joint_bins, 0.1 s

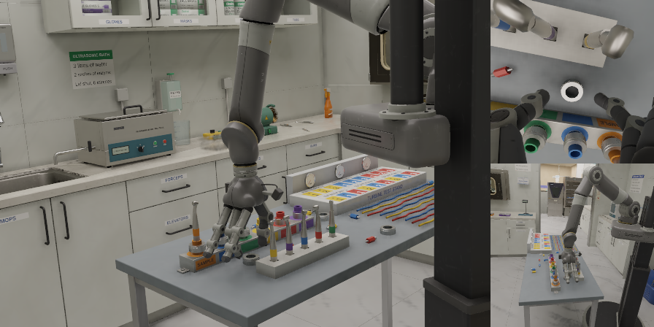R joints -38 54 0 112 -4 16 -89, 427 284 870, 0 0 -100, -54 84 0, 72, tips 0 -49 176, 30 124 157, 0 46 178, -30 123 159. Torso joints 941. Base. Camera -856 693 1338, 94 -30 -19, -31 -95 -6

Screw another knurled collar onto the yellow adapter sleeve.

128 132 128 126 128 126 129 104 128 133 128 128 128 128 128 123 128 128 128 128 128 128 128 128
